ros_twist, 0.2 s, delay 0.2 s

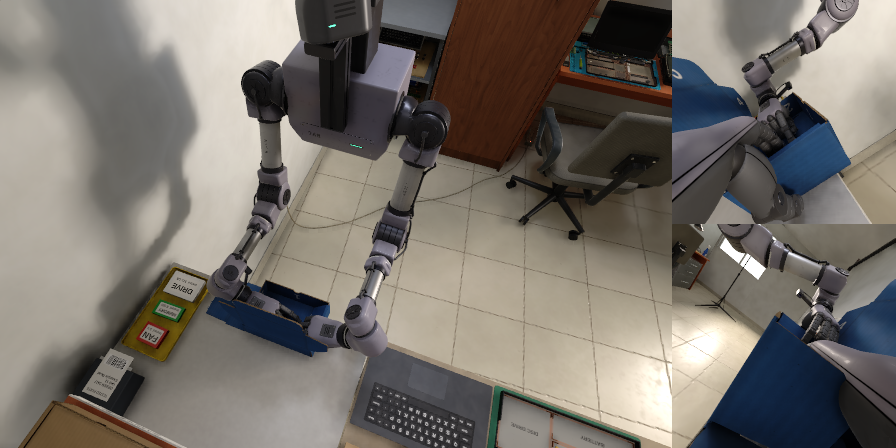R 480 -33 805, 5 41 -91, 7 91 41, 0, tips 33 78 93, 26 110 121, 5 40 64, -11 37 59, -27 36 54. L 490 94 853, 1 -26 -97, -4 96 -26, 47, tips 15 -16 124, 23 -77 125, 5 -78 126, -14 -78 122, -35 -79 109. Base. Camera 769 242 1921, -51 -18 -84, -35 94 1

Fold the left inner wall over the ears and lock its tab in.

right_twist: {linear: {x: 0.000, y: 0.000, z: 0.000}, angular: {x: 0.00, y: 0.00, z: 0.00}}
right_gripper: {position: 0.000}
right_thumb: {thumb_x: 0.000, thumb_y: 0.000, thumb_z: 0.000}
right_index: {index_x: 0.000, index_y: 0.000, index_z: 0.000}
right_middle: {middle_x: 0.000, middle_y: 0.000, middle_z: 0.000}
right_ring: {ring_x: 0.000, ring_y: 0.000, ring_z: 0.000}
right_little: {little_x: 0.000, little_y: 0.000, little_z: 0.000}
left_twist: {linear: {x: 0.011, y: 0.011, z: -0.019}, angular: {x: 0.34, y: -0.02, z: -0.05}}
left_gripper: {position: 0.041}
left_thumb: {thumb_x: 0.000, thumb_y: -0.036, thumb_z: 0.000}
left_index: {index_x: -0.001, index_y: -0.006, index_z: 0.001}
left_middle: {middle_x: 0.000, middle_y: 0.000, middle_z: 0.000}
left_ring: {ring_x: 0.000, ring_y: 0.025, ring_z: 0.000}
left_little: {little_x: 0.004, little_y: 0.025, little_z: 0.000}
cmd_vel: {linear: {x: 0.000, y: 0.000}, angular: {z: 0.00}}
